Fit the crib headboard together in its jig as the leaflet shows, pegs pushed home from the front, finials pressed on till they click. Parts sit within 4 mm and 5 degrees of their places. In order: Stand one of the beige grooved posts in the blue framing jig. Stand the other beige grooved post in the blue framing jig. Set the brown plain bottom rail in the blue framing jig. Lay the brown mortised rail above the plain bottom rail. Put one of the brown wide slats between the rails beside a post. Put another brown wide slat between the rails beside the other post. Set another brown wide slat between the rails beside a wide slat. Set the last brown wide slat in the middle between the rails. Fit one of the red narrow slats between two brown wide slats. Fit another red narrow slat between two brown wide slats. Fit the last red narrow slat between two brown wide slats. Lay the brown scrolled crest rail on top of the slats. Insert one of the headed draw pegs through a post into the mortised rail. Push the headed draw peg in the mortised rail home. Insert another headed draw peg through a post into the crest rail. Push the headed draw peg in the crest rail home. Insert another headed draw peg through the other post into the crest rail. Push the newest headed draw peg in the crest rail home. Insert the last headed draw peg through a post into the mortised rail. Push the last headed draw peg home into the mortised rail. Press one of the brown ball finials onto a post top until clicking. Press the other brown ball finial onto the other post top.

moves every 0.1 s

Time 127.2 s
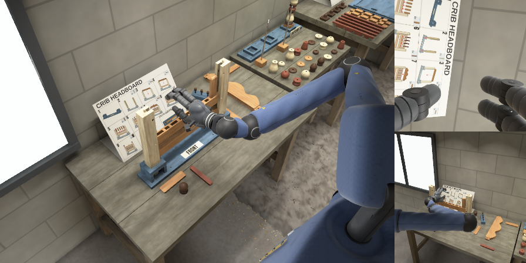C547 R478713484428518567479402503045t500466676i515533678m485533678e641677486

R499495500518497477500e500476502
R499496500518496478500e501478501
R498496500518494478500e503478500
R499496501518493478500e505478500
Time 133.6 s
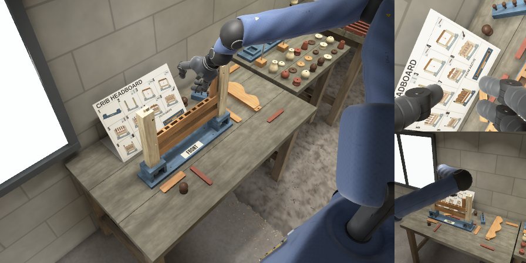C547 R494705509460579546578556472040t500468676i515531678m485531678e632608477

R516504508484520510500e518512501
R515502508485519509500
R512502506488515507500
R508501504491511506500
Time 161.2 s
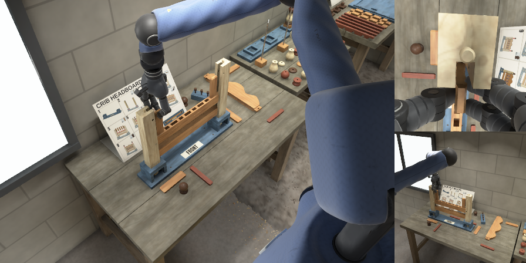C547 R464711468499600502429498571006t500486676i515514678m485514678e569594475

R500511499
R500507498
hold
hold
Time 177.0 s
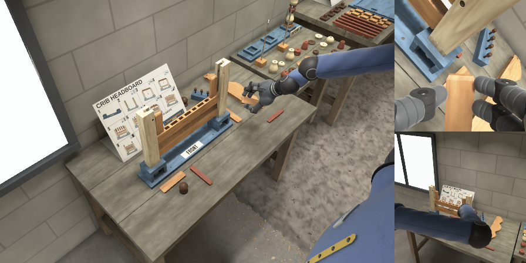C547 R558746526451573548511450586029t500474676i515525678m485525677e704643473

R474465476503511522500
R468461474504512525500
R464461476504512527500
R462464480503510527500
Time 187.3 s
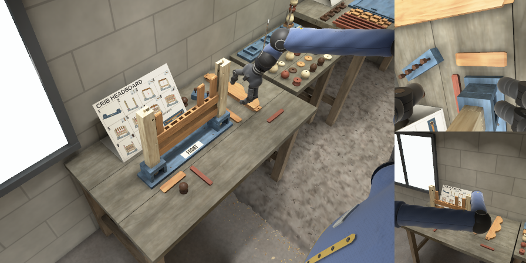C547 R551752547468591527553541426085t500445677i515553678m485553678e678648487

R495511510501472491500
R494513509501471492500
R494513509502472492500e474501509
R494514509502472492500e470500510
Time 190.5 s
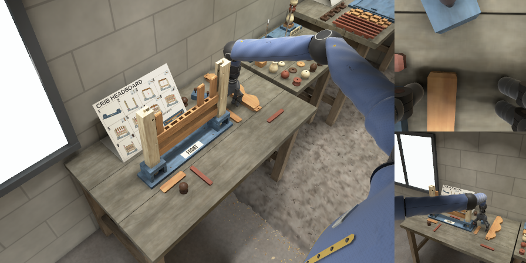C547 R543794564500600501574499568086t500445677i515554678m485554678e614657496

Rt500504500i500496500m500495500
Rt500512500i500488500m500488500
Rm500488500
Rt500512500i500488500m500488500
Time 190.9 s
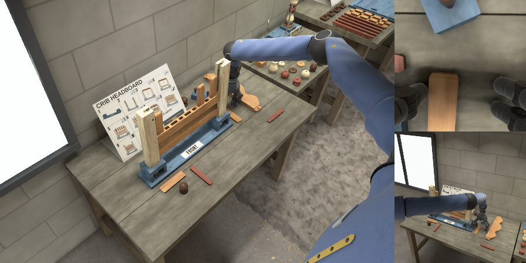C547 R542793564500600500574500568071t500453677i515546678m485546678e614657496

Rt500512500i500488500m500488500
Rt500512500i500488500m500488500
Rt500512499i500488500m500489500
Rt500513499i500488500m500489500
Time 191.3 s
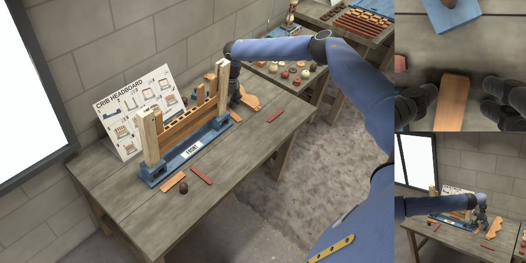C547 R542793564500600500573500568047t500465677i515534678m485534678e614657496

Rt500511500i500489500m500489500
Rt500505499i500496499m500496499
Rt500509497i500493498m500495498
Rt500512495i500489496m500493497
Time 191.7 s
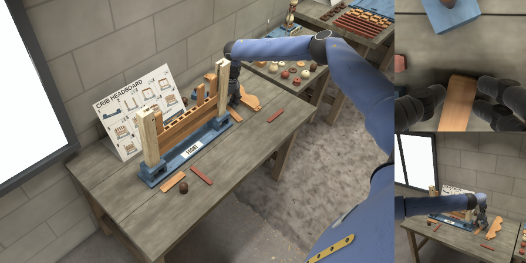C547 R542794564500600500573500568031t500473676i515529677m485525677e614658496

Ri500489497m500493498
Rt500512497i500488498m500492499
Rt500511497
Rm500492498
Ri500488497
hold
R501499498500500500500
R501488498
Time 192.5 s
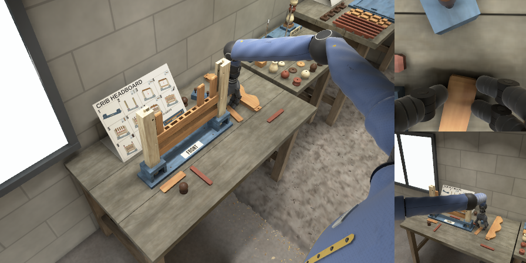C547 R543793564500600500573500568029t500474676i515527677m485524677e615657496

R501476498
R501467497499503501500
R503467494498507502500t500508498i500492498m500496499
R506476490497512504500
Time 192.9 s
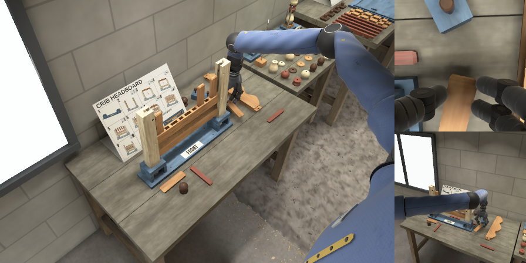C547 R543782563498600499578502563029t500474676i515527677m485524677e621652497

R508487487496517505500t500509497i500491498m500495498
R510495484494523507500i500492498
R511497483493526508500t500507498i500494499m500494499
R512498482493527508500t500494503i500503502m500503502
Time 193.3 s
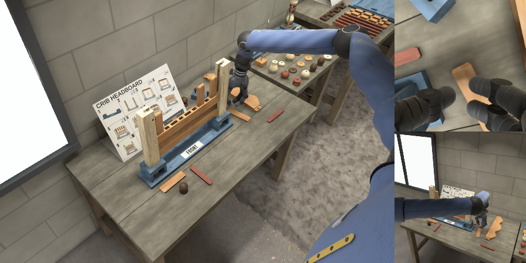C547 R547780557487599494593514533011t500484673i515518676m485518675e635653497

R508498487496518506500t500497502i500502501m500503502
Rt500493503i500504502m500504502
hold
hold
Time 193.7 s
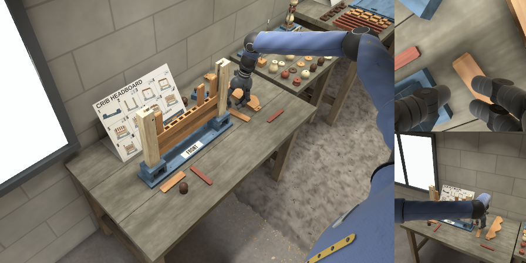C547 R548780555483598493596518523023t500477676i515522678m485522678e643654496

hold
R503498497502495499500t500493500i500506500m500507500
R506497495503489498500t500489500i500511500m500511500
R508497494504482496500
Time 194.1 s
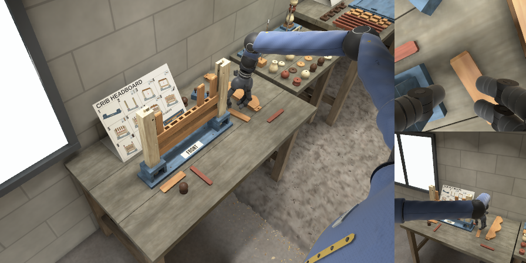C547 R550780554485599494593516533038t500469677i515529678m485529678e643653496

R510498492505477494500
R512499490506474494500
R515499490506473494500
R518498488505475494500
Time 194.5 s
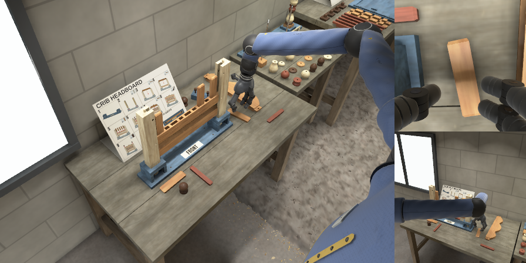C547 R556780551495600499575505566045t500466676i515533678m485533678e644650496

R518498487503479494500
R519498488502484495500
R517499489501489496500
R511499493
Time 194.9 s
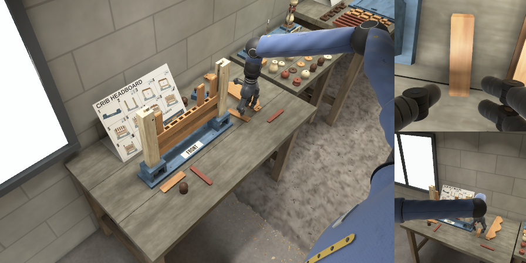C547 R563780546501600501560499580045t500466676i515533678m485533678e648648495

R504498497
R500498499500500500500
hold
R500500498
R501507498
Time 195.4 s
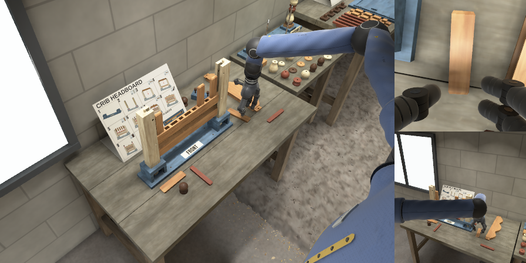C547 R564780546501600501559499580045t500466676i515533678m485533678e649648495

R501517498
R500523498
R500524498
R500518499
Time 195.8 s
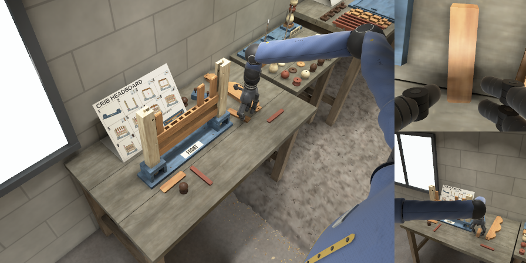C547 R564789546501600501560499580045t500466676i515533678m485533678e646652495

R500512498e493505500
R500506499
R500504499
hold
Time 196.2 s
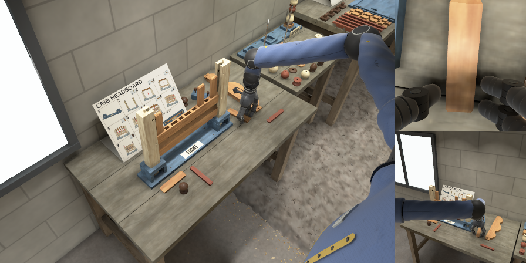C547 R564793546501600501560499580044t500466676i515533678m485533678e645653496

R501501499
hold
Rt500499501
Rt500503500i500496500m500497500
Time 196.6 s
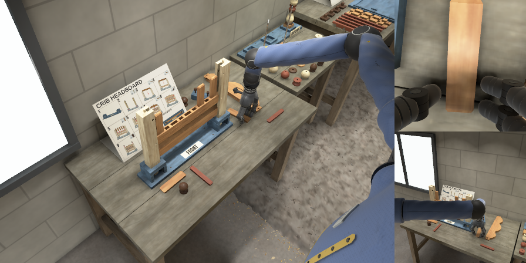C547 R564793546500600501560499580044t500466676i515533678m485533678e645653496

Rt500510500i500489500m500490500
Rt500505499i500496499m500497499
R501501499t500511497i500493498m500493498
R501499499t500515495i500490497m500490497
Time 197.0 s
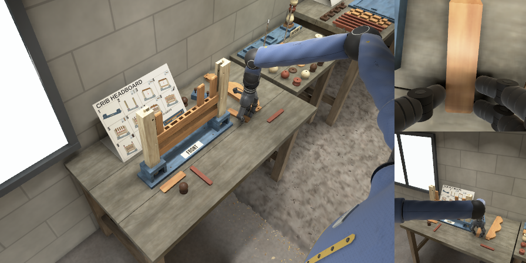C547 R563794546500600501560499580031t500473675i515526677m485526677e644653496

R501488499
R501475498501500500500t500512497
R499464495501503502500m500491498
R497462490501507504500i500490497
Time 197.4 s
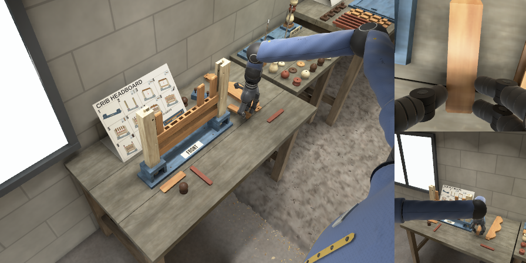C547 R563784545499600502562499579029t500474675i515525677m485525677e649650495

R493469484501512507500m500490498
R489477478500518510500
R487482473500522512500
R487482470501525514500
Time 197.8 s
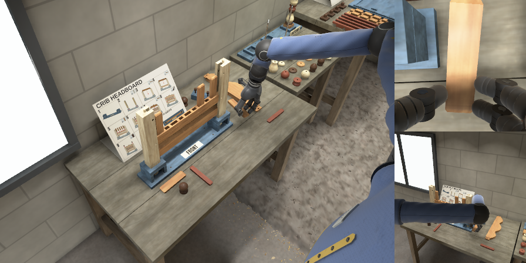C547 R558775536486599505580509559029t500474676i515525677m485525677e662648492

R486481468501526515500
R485480468501526516500
R484481468501526516500
R484482468501526516500
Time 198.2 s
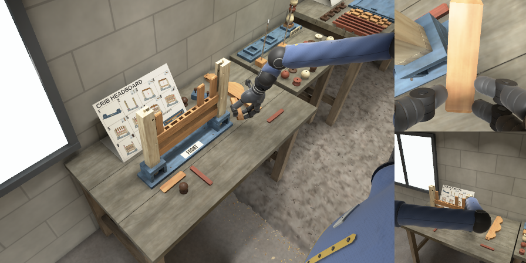C547 R552767523469594516593527526029t500474676i515525677m485525677e677648487

R483481468501526516500
R483480468501526516500
R481479469501526515500e510499496
R480477470501526515500e502499499
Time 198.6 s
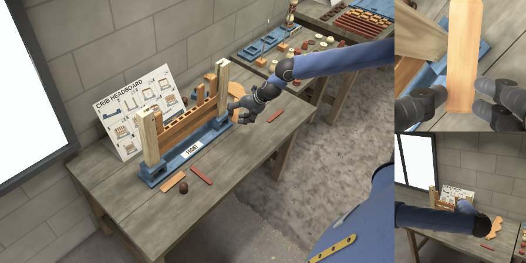C547 R545759511458585531588546492029t500474676i515525677m485525677e684648484

R477475471501526516500
R475474471500525516500
R470469474499523518500
R466465477497521520500
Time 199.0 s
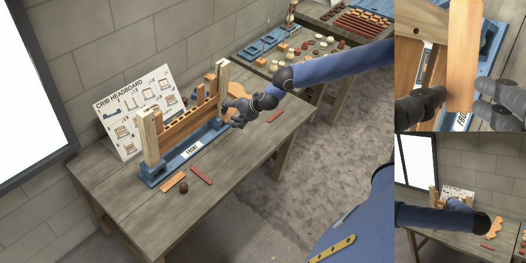C547 R533747501452575546566565463029t500474676i515525677m485525677e680649486

R462461481496520522500
R460460485495519523500
R461464487493516524500e486502506
R465468488492513525500e496503502
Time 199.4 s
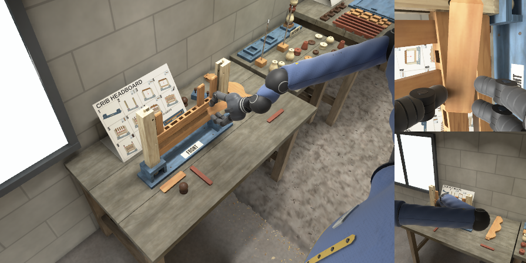C547 R517732495442562553530576443029t500474676i515525677m485525677e671650489

R470472488491510527500e506506496
R473476488490509527500
R474478488489508527500
R473479488490508527500
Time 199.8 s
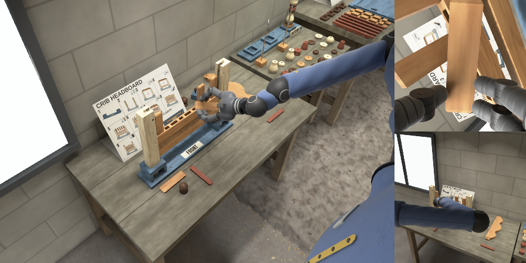C547 R505722490430547553493570429029t500474676i515525677m485525677e671654489

R475481489490508527500
R477483489490508527500
R477483488491508527500
R477483489491509526500e468535503
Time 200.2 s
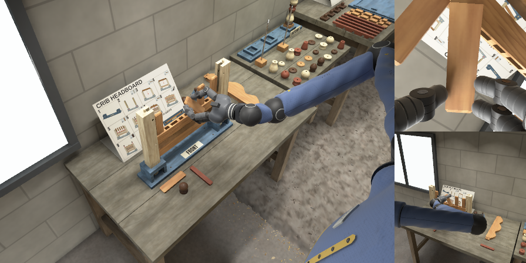C547 R495715485423529556462549422029t500474676i515525677m485525677e664664490

R477483489491509526500e458539503
R476484489491509527500
R477485489491509526500
R478485489492509525500
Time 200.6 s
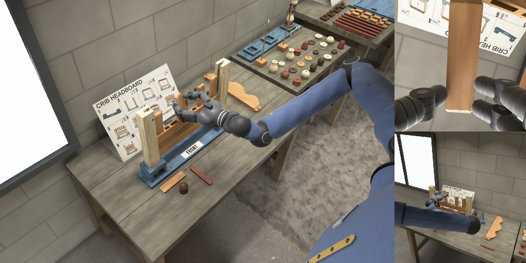C547 R485708481423511563440519422029t500474676i515525677m485525677e646680490

R482489491494509521500
R486496493495507516500e466550483
R492503495498505511500e486545482
R498512498e500537483
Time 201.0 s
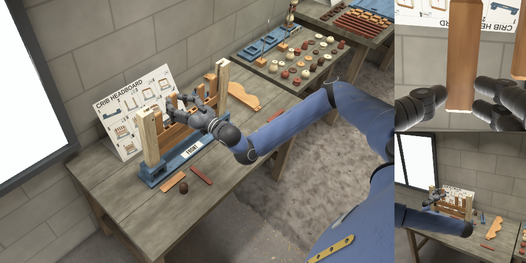C547 R480708479427501568432500427029t500474676i515525677m485525677e632699484

R501512499e504523488
hold
hold
hold
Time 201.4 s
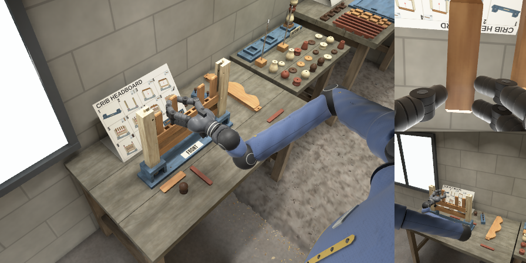C547 R480710479427500569431500427029t500474676i515525677m485525677e633706481

R499505497500501501500e502508496
R499510497e503514492
R499513497e505515491
R500512498e507511493
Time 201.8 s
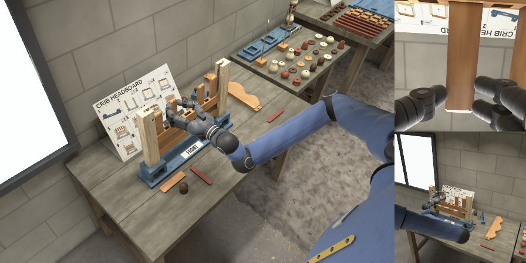C547 R480715479428500569431499428029t500474676i515525677m485525677e633710478

R500512498e506508495
R500511498
R500506498
hold
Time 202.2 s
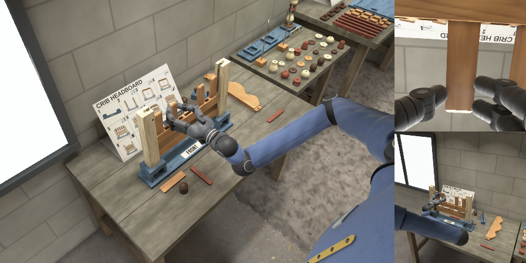C547 R480719479428500569431500428029t500474676i515525677m485525677e634714476

hold
Rt500506498i500496499m500495498
Rt500501500i500499500m500499500
Rt500499500i500502500m500502500
R501499498t500498500i500503500m500503500
Rt500497500i500504500m500504500
Rt500496500
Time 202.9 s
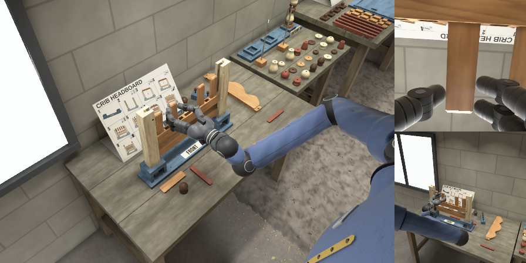C547 R480719479428500569431500428035t500471676i515528677m485528678e634714476

Ri500503500m500503500
Rt500497500m500503500
Ri500502500
hold
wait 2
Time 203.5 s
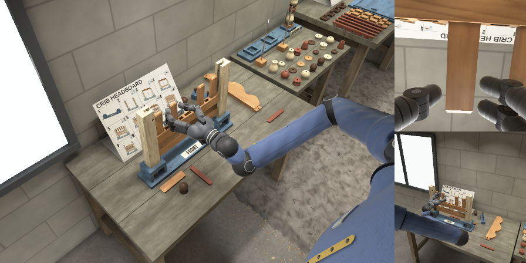C547 R480719479428500569431499428043t500467676i515532678m485532678e634714476

R504499494
R511499487e513513491
R516499482e519522484
R518499481e520524481
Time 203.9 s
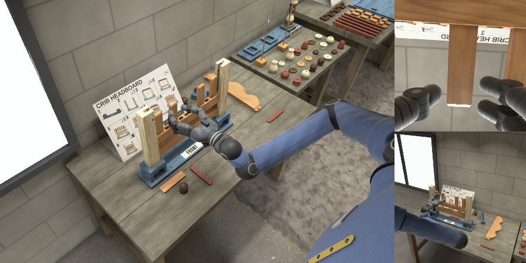C547 R484719475428500569431500428043t500467676i515532678m485532678e638719473

R513498485e515517485
R506499492e509508492
hold
hold
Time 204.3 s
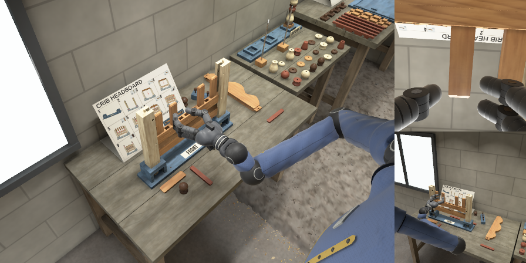C547 R487719472428500569431500428043t500467676i515532678m485532678e642724468

hold
hold
R501499496503497496500t500495500i500505500m500505500
R502500495506495490500t500486500i500514500m500513500
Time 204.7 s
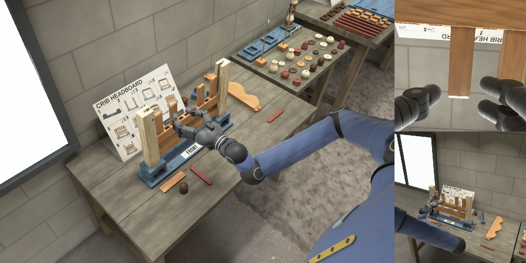C547 R487719471427500568432502427045t500466676i515533678m485533678e643723469

R503500494508492484500t500479500i500521500m500521500
R503501492510489480500t500475500i500525500m500525500
R504501491512487477500t500475500i500527500m500527500
R504502491512487476500t500474500i500524500m500525500e531445524
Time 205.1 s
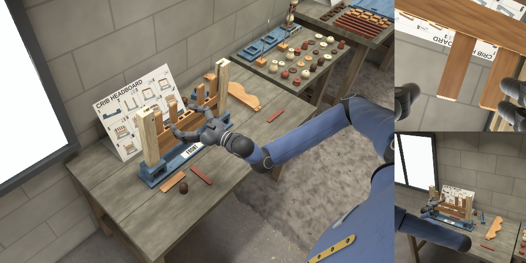C547 R488720469420511559446529421101t500438677i515561678m485561678e652709476

R504502490512487476500t500483501i500520500m500520500e528442523
R504502491512487476500t500489500i500513500m500512500
R504502491511487476500t500493500
R503501491510488478500
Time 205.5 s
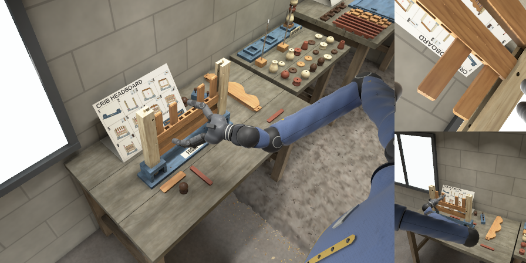C547 R489722465417528548474557422140t500418677i515581678m485581678e659690484

R503501491510488479500t500498500
R503502492509489480500
R503502493508490481500t500501500
R502501493508490481500
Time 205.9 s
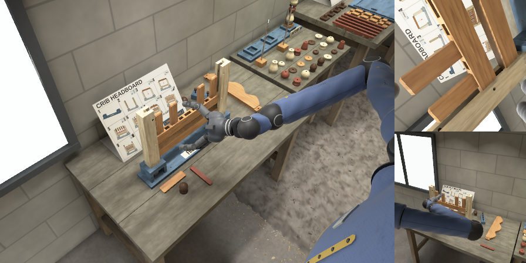C547 R491724462420544542502571430142t500417677i515582678m485581678e660677488

R501501493509490481500
R501502493509490481500e470477512
R501504492509490480500
R501504492509490478500
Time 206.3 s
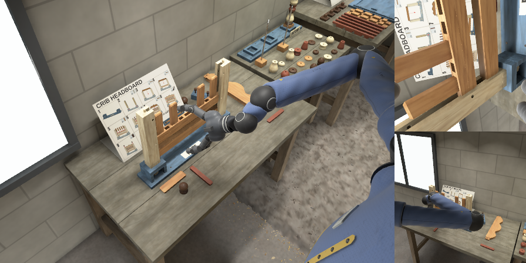C547 R492726460427557538531576443142t500417677i515582678m485581678e649669493

R500505491510490477500
R499506491512489475500
R498509491513489474500
R497510491513489474500e427478504
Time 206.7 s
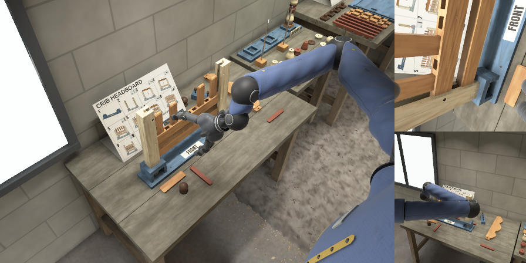C547 R492730457442572538562569464142t500417677i515582678m485581678e624662496

R496513491511487475500e437472501
R495515491509484476500e450465500
R494521492506481478500e465461500
R492526493503479480500e474460499
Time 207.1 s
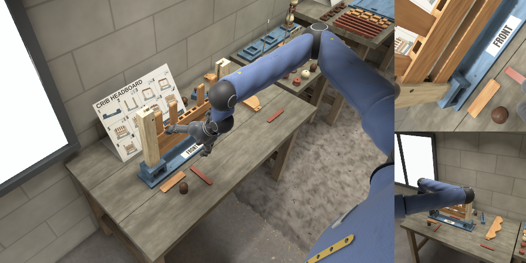C547 R491737454458583537587549491142t500417677i515582678m485581678e603649495

R490533495501477481500e479470498
R487537495500476482500e478492496
R485540495500476482500
R484540494499476483500
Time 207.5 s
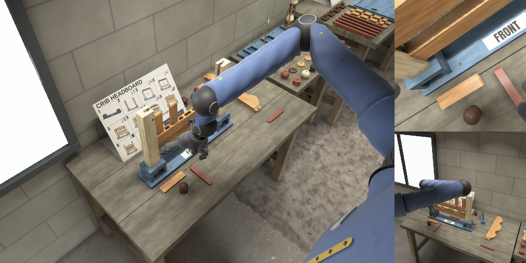C547 R486754452471592527594523523142t500417677i515582678m485581678e591643493

R483536494498475485500
R484538492497474486500
R485534493496475488500e476513491
R485530493496477489500
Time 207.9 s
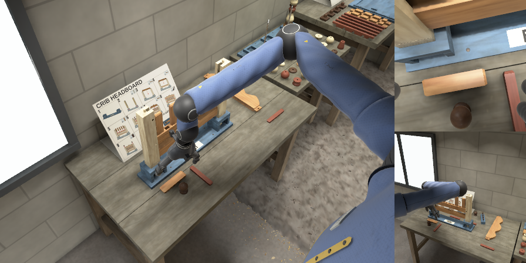C547 R479770449483597515583506555142t500417677i515582678m485581678e580649490

R488523494497482491500
R492518494498487494500
R495507497499492497500
hold
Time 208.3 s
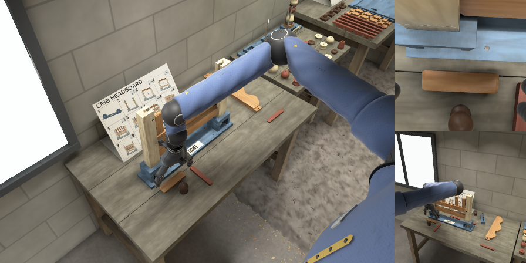C547 R476778447490599509570500571142t500417677i515582678m485581678e572651487

hold
hold
R500499499
hold
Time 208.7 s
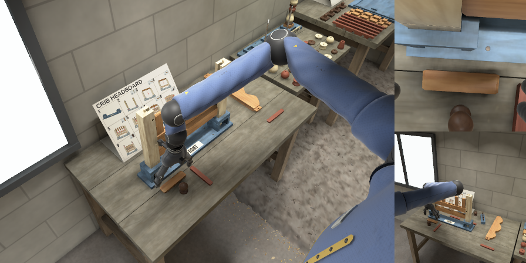C547 R476778447490599509570500572142t500417677i515582678m485581678e572651487

R499500500
hold
R500499499
hold
hold
